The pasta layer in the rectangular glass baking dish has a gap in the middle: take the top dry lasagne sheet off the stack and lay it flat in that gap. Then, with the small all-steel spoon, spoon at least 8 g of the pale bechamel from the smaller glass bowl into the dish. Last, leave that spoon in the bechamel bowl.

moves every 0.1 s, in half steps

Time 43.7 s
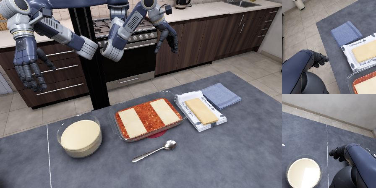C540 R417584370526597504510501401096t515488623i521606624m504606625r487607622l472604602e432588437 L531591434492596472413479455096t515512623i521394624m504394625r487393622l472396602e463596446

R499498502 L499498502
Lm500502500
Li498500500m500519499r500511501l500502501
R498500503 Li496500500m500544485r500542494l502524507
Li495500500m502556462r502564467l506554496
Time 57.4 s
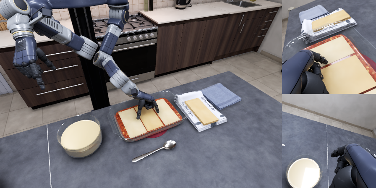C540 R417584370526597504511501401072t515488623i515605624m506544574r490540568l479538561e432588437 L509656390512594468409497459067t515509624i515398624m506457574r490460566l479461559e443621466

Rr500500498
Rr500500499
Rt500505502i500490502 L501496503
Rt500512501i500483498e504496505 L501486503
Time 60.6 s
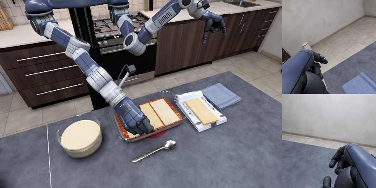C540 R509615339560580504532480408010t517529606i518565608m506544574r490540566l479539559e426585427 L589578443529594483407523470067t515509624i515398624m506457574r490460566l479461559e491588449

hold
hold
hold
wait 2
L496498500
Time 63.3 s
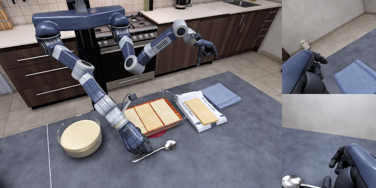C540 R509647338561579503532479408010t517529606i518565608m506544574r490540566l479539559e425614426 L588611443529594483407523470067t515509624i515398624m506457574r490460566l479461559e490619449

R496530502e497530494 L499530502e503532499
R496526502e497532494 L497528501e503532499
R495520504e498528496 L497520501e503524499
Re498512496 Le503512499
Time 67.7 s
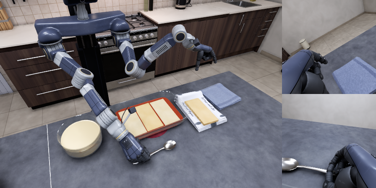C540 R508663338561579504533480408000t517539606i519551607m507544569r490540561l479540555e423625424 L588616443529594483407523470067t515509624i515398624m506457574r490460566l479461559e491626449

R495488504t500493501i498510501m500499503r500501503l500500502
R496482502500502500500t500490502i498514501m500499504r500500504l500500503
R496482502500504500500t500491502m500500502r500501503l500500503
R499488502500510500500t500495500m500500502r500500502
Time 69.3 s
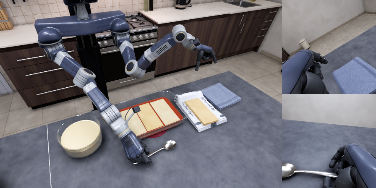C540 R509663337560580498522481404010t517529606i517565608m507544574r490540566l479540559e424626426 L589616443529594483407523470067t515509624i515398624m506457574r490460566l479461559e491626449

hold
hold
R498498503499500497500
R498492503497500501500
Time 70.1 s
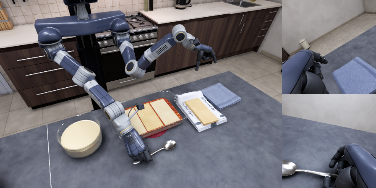C540 R509662338552585495525479405010t517529606i517565608m507544574r490540566l479540559e425623425 L589616443529594483407523470067t515509624i515398624m506457574r490460566l479461559e491626449

R494496503497500505500
hold
hold
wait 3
L497500501
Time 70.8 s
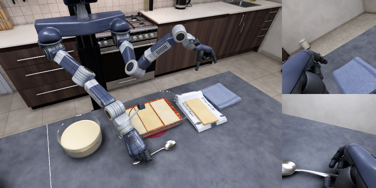C540 R509661338550586494525478406010t517529606i517565608m507544574r490540566l479540559e424622425 L589616443529594483407523470067t515509624i515398624m506457574r490460566l479461559e491626449

R495496504e500506500 L497508501e500510500
Re503514502 L496518502e500520500
Re503520502 L497524501e502528501
Re502520501 L497528501e502532501
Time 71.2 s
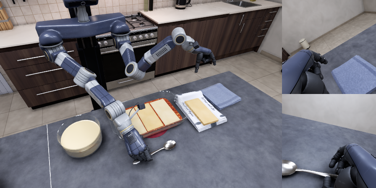C540 R509661338550586494525478406010t517529606i517565608m507544574r490540566l479540559e426625426 L589620443529594483407523470067t515509624i515398624m506457574r490460566l479461559e491630448

Re503520499 L497530501e502534501
R494496503e501516498 L496528502e500530500
Re499512497 L496522502e500524500
R495498504 L497514501e500516500
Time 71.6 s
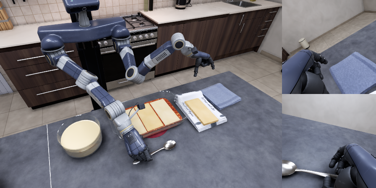C540 R509661338550586494525478406010t517529606i517565608m507544574r490540566l479540559e426630427 L589626443529594483407523470067t515509624i515398624m506457574r490460566l479461559e491636448

R495500504 Le502508501
hold
L496498502
hold
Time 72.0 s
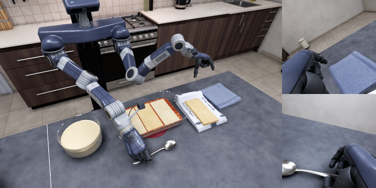C540 R509661338550586494525478406010t517529606i517565608m507544574r490540566l479540559e427630427 L589627443529594483407523470067t515509624i515398624m506457574r490460566l479461559e491637449

hold
R494504503
R494510503502500501500
R494512503
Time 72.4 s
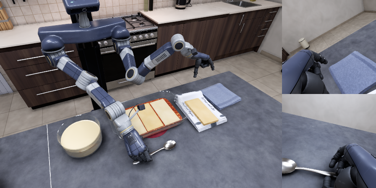C540 R509663338549587494526479406010t517529606i517565608m507544574r490540566l479540559e426630426 L588627443529594483407523470067t515509624i515398624m506457574r490460566l479461559e491637449

R495510501
hold
R495502504
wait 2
Rt500505500i501495500
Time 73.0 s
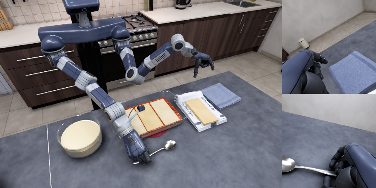C540 R508664338549587494526479406010t518529606i517565608m507544574r490540566l479540559e426630426 L588627443529594483407523470067t515509624i515398624m506457574r490460566l479461559e491637449

hold
Ri501495500
Ri500495500
Ri500495500
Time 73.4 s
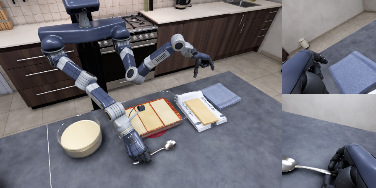C540 R509664338549587495526480406004t518533606i518560608m507544575r490540566l479540559e426630426 L588627443529594483407523470067t515509624i515398624m506457574r490460566l479461559e491637449

Rt499502500i500495500
Rt499503500i500495500
Rt499503500i500499500
Rt500500499i500498499
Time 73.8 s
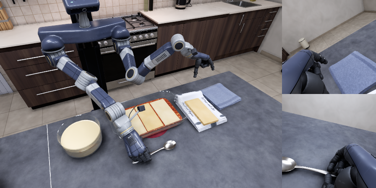C540 R509664338549587494526479406000t518535607i518555609m507544575r490540566l479540559e426630426 L588627443529594483407523470067t515509624i515398624m506457574r490460566l479461559e491637449

Rt500502498i501496497m500500497r500500498l500500499
Rr500500497l500500497
Rt500504498i501495498m500500497
Rt500503499i500496499m500500497r500500497
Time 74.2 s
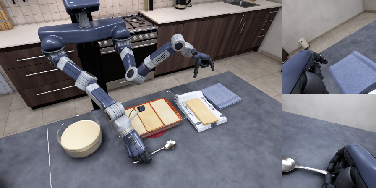C540 R509664338549587494526479406000t518535606i519555608m507544572r490540564l479540557e426630426 L588627443529594483407523470067t515509624i515398624m506457574r490460566l479461559e491637449

Rt500502499i500497499m500500497r500500497l500500498
Rm500500497l500501498
R494500503m500500497r500501498
R492500502502500497500t501503499i501496498l500501499
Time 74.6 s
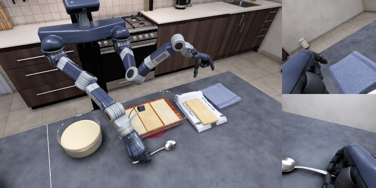C540 R509664338549587494526479406000t518535606i519555608m507544568r490540561l479540555e426630426 L588627443529594483407523470067t515509624i515398624m506457574r490460566l479461559e491637449

R491498499505498491500m500500498r499501498l500501498
R488496498509496484500t500504499m500500498
R486492497510498483500t500503499r500501498
R489484499507498488500t500502499i500497498l501500500
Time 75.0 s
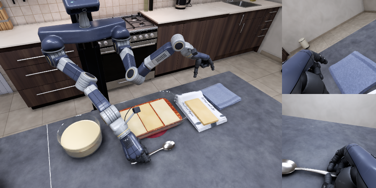C540 R507664337557582500525482405000t518535606i519555608m507544566r490541559l478541553e425632426 L588627443529594483407523470067t515509624i515398624m506457574r490460566l479461559e491637449

R495474501504498493500m500500501r500500501l501499501
R495466504m499500502
R491456508l500499502
R486444513
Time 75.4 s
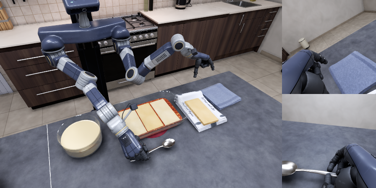C540 R507658337560580502526483405000t518534606i519555608m506544567r490541560l479540554e426630427 L588627443529594483407523470067t515509624i515398624m506457574r490460566l479461559e491637449

R485436514
R484434516
R485442514
R488460509
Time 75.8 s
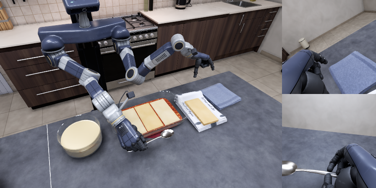C540 R504644340560580502525483405000t518534606i519555608m506544567r490541560l479540555e430628430 L588627443529594483407523470067t515509624i515398624m506457574r490460566l479461559e491637449

R492478507
hold
hold
hold
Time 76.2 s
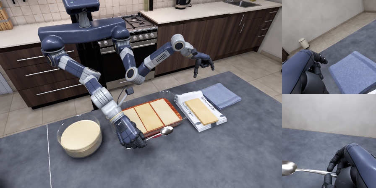C540 R504641340560580502526483405000t518534606i519555608m506544567r490541560l479540555e430627431 L588627443529594483407523470067t515509624i515398624m506457574r490460566l479461559e491637449

hold
hold
R494496503
hold
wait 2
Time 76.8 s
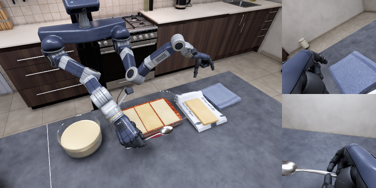C540 R503641341560580502526483405000t518534606i519555608m506544567r490541560l479540555e430627431 L588627443529594483407523470067t515509624i515398624m506457574r490460566l479461559e491637449

R486498501
R473496503m500500501
R450492506502502501500e510510519
R431490509502504504500
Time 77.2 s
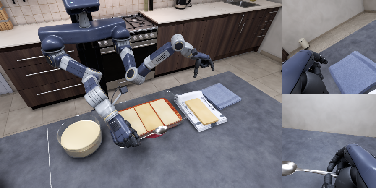C540 R496640341559581502525484404000t518534606i519555608m506544568r490541560l479540555e432629434 L588627443529594483407523470067t515509624i515398624m506457574r490460566l479461559e491637449

R413488508501506505500
R401490508501506505500
R396488509501504505500
R396488509503504506500t501503499
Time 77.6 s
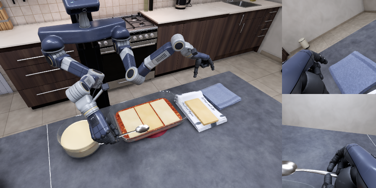C540 R475638343556583500521486403000t518534606i519555608m506544568r490541560l479540555e433634437 L588627443529594483407523470067t515509624i515398624m506457574r490460566l479461559e491637448

R394488508503504506500i501496498m500500499l500500499
R394488508503504506500t501504498i501496497m500501498r500501499l500501498e493502492
R394488508503506506500r500501498e492496486
R394486508503506506500m500501498e489494480
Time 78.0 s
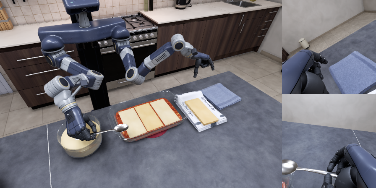C540 R455636344553585499518488402000t518534606i519555608m506544566r490542559l478541553e432635436 L588627443529594483407523470067t515509624i515398624m506457574r490460566l479461559e491637449

R392488507501504505500
R394486508501504505500
R394488508503506506500
R396488509503506506500
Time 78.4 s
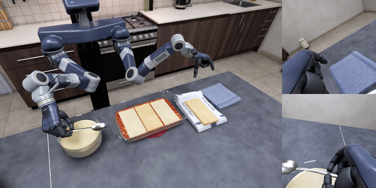C540 R430634346549587498514490401000t518534606i519555608m506545565r490542558l478541553e429635431 L588627443529594483407523470067t515509624i515398624m506457574r490460566l479461559e491637449

R398488509503504506500e474488465
R407490509501504510500e475488467
R438496508496504519500t500503499e486504485
R471504506494502527500t500502499i500497498m500499501
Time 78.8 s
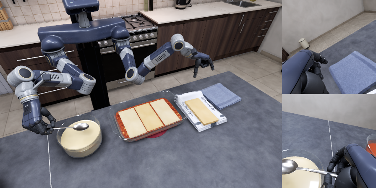C540 R414633347541591496511490401000t518534606i519555608m506545565r490542558l478541553e424634425 L588627443529594483407523470067t515509624i515398624m506457574r490460566l479461559e491637449

R499508506491500532500m500499502r500500501l501500501
R510512506490500533500
R515516506492500530500m500500502r500499502l501499502
R514520508494500522500
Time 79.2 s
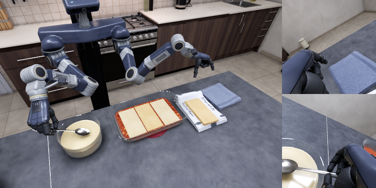C540 R415636348517598490514487402000t518534606i519555608m506544567r490541560l479540554e425640428 L588627443529594483407523470067t515509624i515398624m506457574r490460566l479461559e491637449

R512526507
R513532505
R518530505500500496500
R518526508502500492500
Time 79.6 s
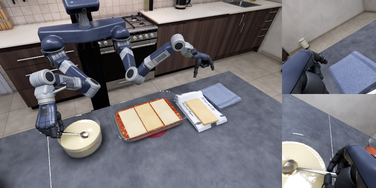C540 R418643349516598489514487402000t518534606i519555608m506544567r490541560l479540555e426646432 L588627443529594483407523470067t515509624i515398624m506457574r490460566l479461559e491637449

R515518506503500490500
R511508504502500488500
R499496502505500480500
R488486500508500470500t501503499e503470486
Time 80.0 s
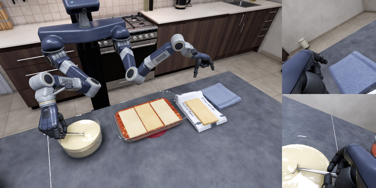C540 R420644350528596492513488401000t518534606i519555608m506544567r490541560l479540555e426647433 L588627443529594483407523470067t515509624i515398624m506457574r490460566l479461559e491637449

R485484498511500465500
R488484498511500465500
R489486499511500465500
R493486500510500467500
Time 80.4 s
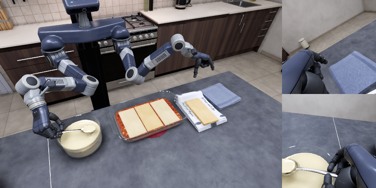C540 R419641350550587499511493401000t518534606i519555608m506544567r490541560l479540555e426640429 L588627443529594483407523470067t515509624i515398624m506457574r490460566l479461559e491637449

R496488502506500473500m500500499r500501499l500500499
R501490503503500483500i501496498l500501499
R499494502502500492500t501504498m500500498r500501498
Rt500504498l500501499
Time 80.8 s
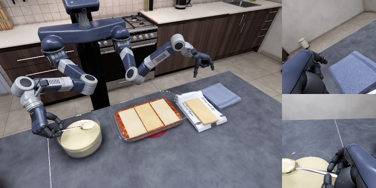C540 R420639350561579502510495401000t519534607i519555608m506544566r490542559l479541554e425637427 L588627443529594483407523470067t515509624i515398624m506457574r490460566l479461559e491637449

Rr500500498
Rm500501499l500500499
hold
hold
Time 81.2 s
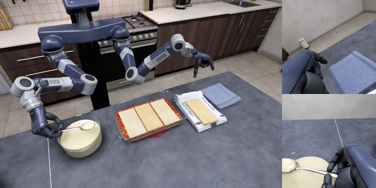C540 R420639350561579502510495401000t518534607i519555608m506545565r490542558l478541552e425637427 L588627443529594483407523470067t515509624i515398624m506457574r490460566l479461559e491637449

R501500503
hold
hold
hold
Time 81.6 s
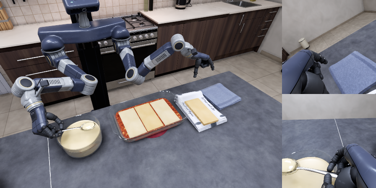C540 R420639350561579502510495401000t518534607i519555608m506545565r490542558l478541552e426637428 L588627443529594483407523470067t515509624i515398624m506457574r490460566l479461559e491637449

hold
hold
hold
hold
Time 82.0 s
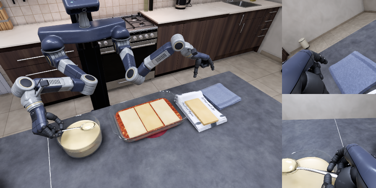C540 R420639350561579502510495401000t518534607i519555608m506545565r490542558l478541552e426637428 L588627443529594483407523470067t515509624i515398624m506457574r490460566l479461559e491637449

hold
hold
hold
hold
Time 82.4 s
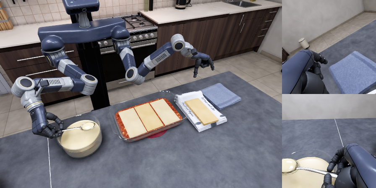C540 R420639350561579502510495401000t518534607i519555608m506545565r490542558l478541552e426637428 L588627443529594483407523470067t515509624i515398624m506457574r490460566l479461559e491637449

hold
hold
hold
hold
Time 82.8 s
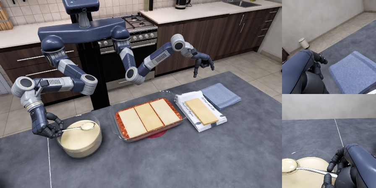C540 R420639350561579502510495401000t518534607i519555608m506545565r490542558l478541552e426637428 L588627443529594483407523470067t515509624i515398624m506457574r490460566l479461559e491637449

hold
hold
hold
hold
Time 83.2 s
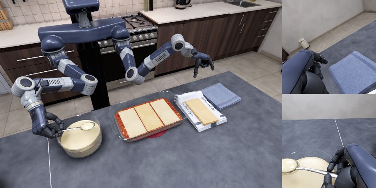C540 R420639350561579502510495401000t518534607i519555608m506545565r490542558l478541552e426637428 L588627443529594483407523470067t515509624i515398624m506457574r490460566l479461559e491637449

hold
hold
R505498503
R515496506501500498500
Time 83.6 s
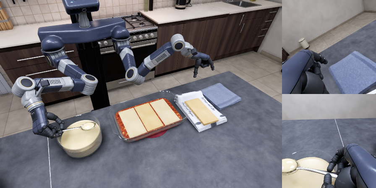C540 R420639350561579502510495401000t518534607i519555608m506545565r490542558l478541552e426637428 L588627443529594483407523470067t515509624i515398624m506457574r490460566l479461559e491637449

R532494512
R547494515499498497500
R564496516499492497500e523500532
R577496514499488497500e523496532
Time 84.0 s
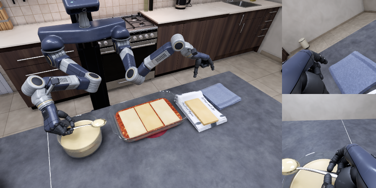C540 R433638353562578505514495401000t518534607i519555608m506545565r490542558l478541552e430637433 L588627443529594483407523470067t515509624i515398624m506457574r490460566l479461559e491637449

R588498516500486500500e520498530
R592500516500486500500e518500529
R594500517500486500500e516500528
R594498517497486501500e514498524
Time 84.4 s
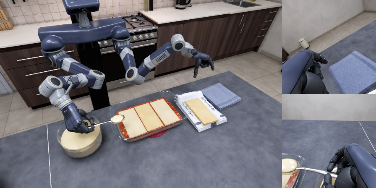C540 R453639356561579511524495403000t518534607i519555608m506545565r490542558l478541552e434637439 L588627443529594483407523470067t515509624i515398624m506457574r490460566l479461559e491637449

R592498516497486501500e511496520
R590498517499486502500e508494514
R580494518497488505500e507492511
R566492517492490509500e507492511
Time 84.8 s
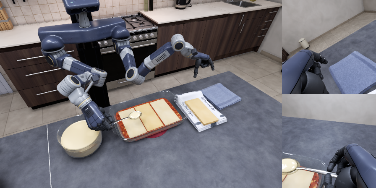C540 R472638360556581515534494406000t518534607i519555608m506545565r490542558l478541552e436636443 L588627443529594483407523470067t515509624i515398624m506457574r490460566l479461559e491637449

R550488517488494516500
R537484519484498523500
R530482520481500529500
R528482520480500530500
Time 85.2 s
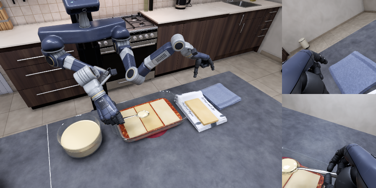C540 R480636363539592506537490408000t518534607i519555608m506545565r490542558l478541552e438635447 L588627443529594483407523470067t515509624i515398624m506457574r490460566l479461559e491637449

R526482519480500530500
R528482520480500530500
R527484518480502530500
R526484519480500530500
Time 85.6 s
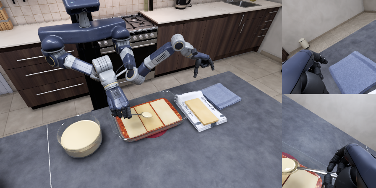C540 R485633366520598494539486409000t518534607i519555608m506545565r490542558l478541552e439634449 L588627443529594483407523470067t515509624i515398624m506457574r490460566l479461559e491637449

R528484520482500531500
R528484520483500530500
R526486519481500529500
R524488518482500527500
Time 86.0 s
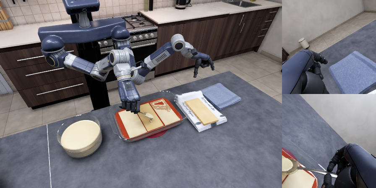C540 R492630370494597478543483411000t518534607i519555608m506545565r490542558l478541552e440630450 L588627443529594483407523470067t515509624i515398624m506457574r490460566l479461559e491637449

R519488515485500522500
R514490512490500517500
R508494509493500512500
R504496505496500507500
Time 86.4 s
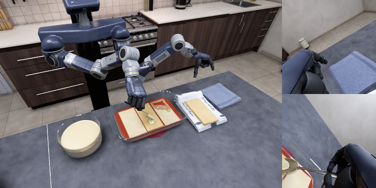C540 R494628371483594472545482413000t518534607i519555608m506545565r490542558l478541552e440627450 L589627443529594483407523470067t515509624i515398624m506457574r490460566l479461559e491637449

hold
hold
hold
hold
